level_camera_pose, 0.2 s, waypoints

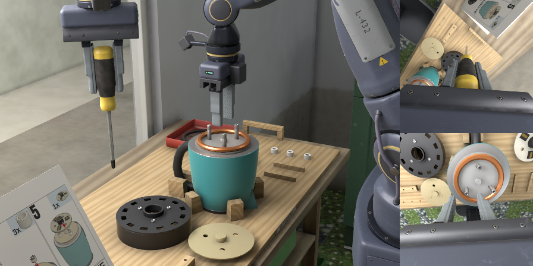R 39 426 1140, 0 100 -1, 49 1 87, 39. L -150 274 885, 1 100 -1, -99 1 -11, 29. Base. Camera 652, -1 38 93, 100 2 0
R510607535500600499549501587039 L462568471501600499401501489029 B500500500

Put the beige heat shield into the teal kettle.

R509607522500600499548500587039 L462568471501600499401501489000
